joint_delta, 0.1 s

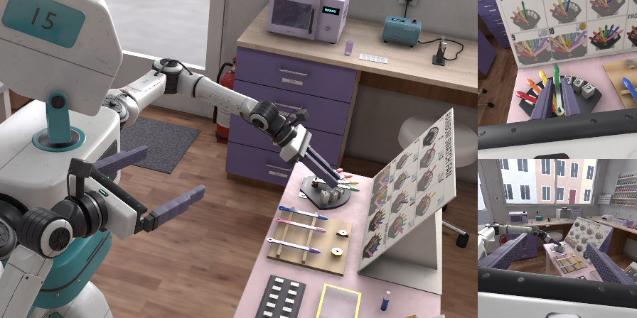R joints 49 64 0 141 -70 49 17, 326 -83 350, 39 92 -7, 91 -40 -12, 128. L joints 66 86 -71 101 -114 33 26, 595 491 41, 82 -1 -58, -1 -100 0, 19. Torso joints 202. Base. Camera 625 -940 963, -17 83 -53, 96 26 9

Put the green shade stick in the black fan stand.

R501500500500500500500500 L501499501498505502496505 B500500500
